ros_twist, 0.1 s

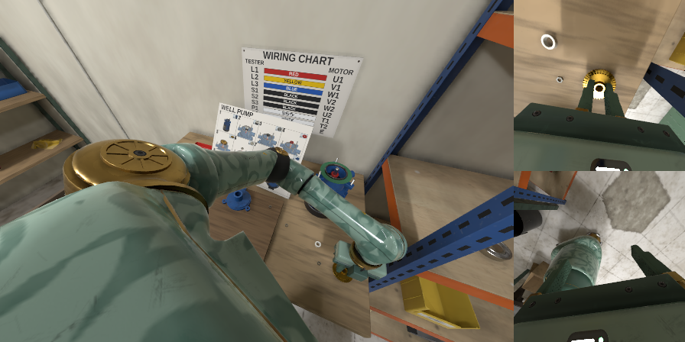R 258 -288 -13, 0 -1 -100, -12 -99 1, 110. L 403 32 19, 0 -1 -100, 53 -85 0, 19. Base. Head 55 46. Camera 104 66 599, 40 57 -72, 82 -57 0

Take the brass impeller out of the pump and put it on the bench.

right_twist: {linear: {x: 0.000, y: 0.000, z: 0.000}, angular: {x: 0.00, y: 0.00, z: 0.00}}
right_gripper: {position: 0.110}
left_twist: {linear: {x: 0.007, y: -0.005, z: 0.000}, angular: {x: 0.00, y: 0.00, z: 0.00}}
left_gripper: {position: 0.031}
cmd_vel: {linear: {x: 0.000, y: 0.000}, angular: {z: 0.00}}
head: {pan: 0.00, tilt: 0.00}
